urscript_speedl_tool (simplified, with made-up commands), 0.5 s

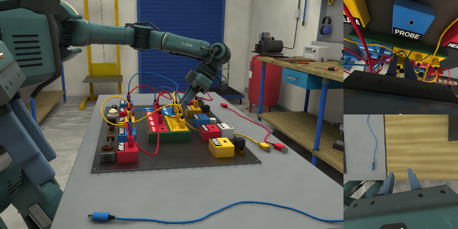R -132 133 292, 40 91 13, 32 0 -95, 36. L 36 256 1008, -57 82 -7, 13 0 -99, 18. Base. Camera 336, 0 27 96, 100 0 0

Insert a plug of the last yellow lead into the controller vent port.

right: speedl(in_tool([0.000, 0.000, 0.000, 0.00, 0.00, 0.00]), a=5)
right: rq_move(172)
left: speedl(in_tool([0.022, -0.001, 0.032, 0.00, 0.00, 0.00]), a=5)
left: rq_move(255)
set_base([0.000, 0.000, 0.000])
